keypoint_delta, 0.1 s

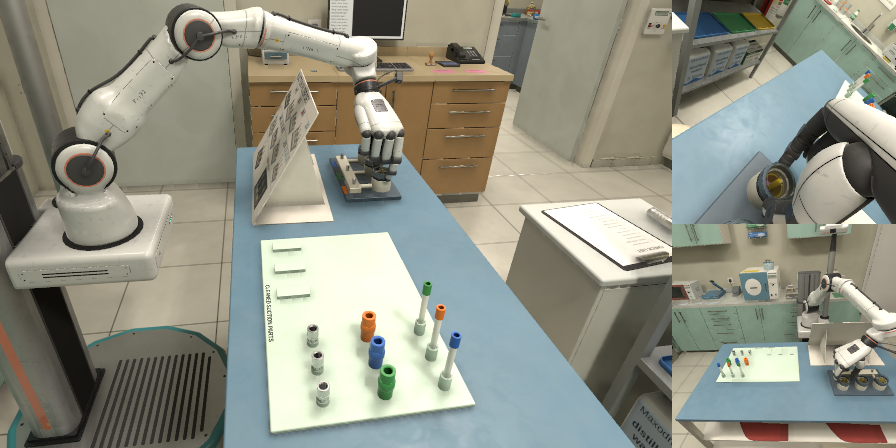R 139 469 1061, 0 100 0, 38 0 -92, 27, tips 21 33 176, 22 99 178, 9 64 89, -15 61 79, -31 60 72. Base. Camera 541, 2 52 86, 100 -4 0

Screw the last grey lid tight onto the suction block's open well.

R501499501513500487484500511t502515497i502486497m500500500r500500500l501500500 B500500500
